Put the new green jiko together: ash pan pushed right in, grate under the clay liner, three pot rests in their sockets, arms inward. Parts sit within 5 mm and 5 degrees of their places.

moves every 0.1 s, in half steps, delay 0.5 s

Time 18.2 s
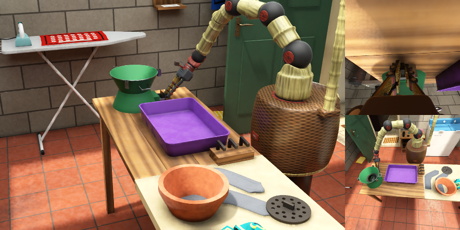C524 R495716813438575477535500406011e580584776

hold
hold
R504494500
hold
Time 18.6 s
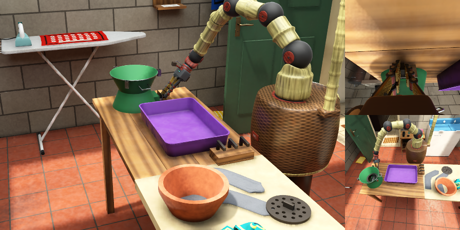C524 R494716813438575477535500406011e580584776

hold
hold
R493496494
R485494491
R482494488
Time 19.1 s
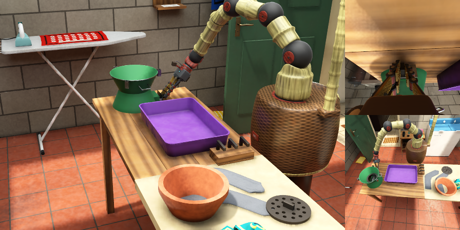C524 R494716813438575477535500406011e580584776

R483494490500500500523
R491496493
hold
R502494499
hold
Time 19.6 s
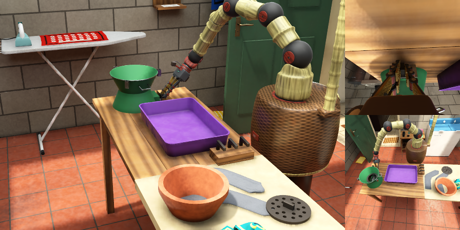C524 R492716812438575477535500406011e578584775

hold
hold
hold
hold
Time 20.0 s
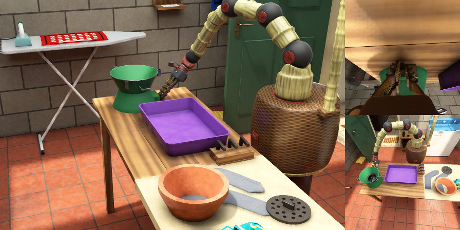C524 R490716811439575477535500406012e577584774

hold
R512478502
R522456506
R534426509
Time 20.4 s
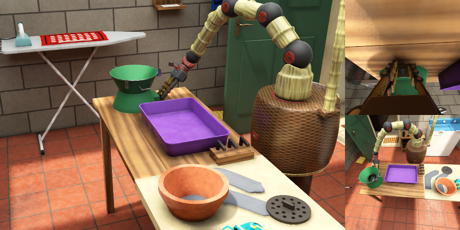C524 R490716811438575477535500406035e577584774

R541410504499500498507
R536402487498502496500
R528410458497504493500
R526436424493506490500
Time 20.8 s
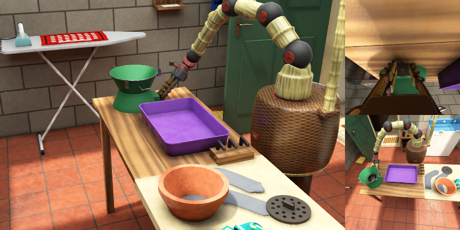C524 R492712812438575477535500406035e579581774

R529462401492508486500
R535480389491508484500
R534484390492508486500
R515490392493508490500
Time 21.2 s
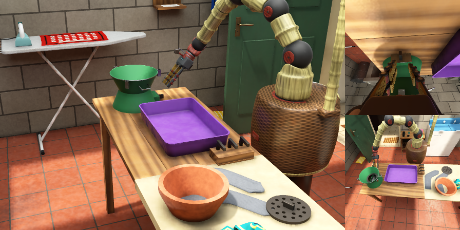C524 R499694809439576477533498406040e586564768

R487490397496510495500
R458492402498510501500
R440494406502510506500
R434494406503510507500
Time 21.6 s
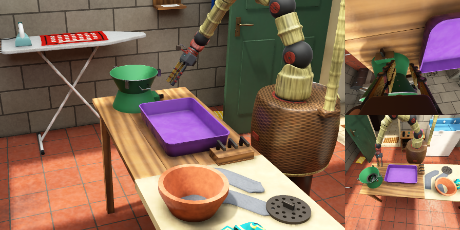C524 R505688787445580477526490404042e589551755

R436492406501510508500
R440492406499510507500
R444492404501510506500
R449492400501510506500e480510437
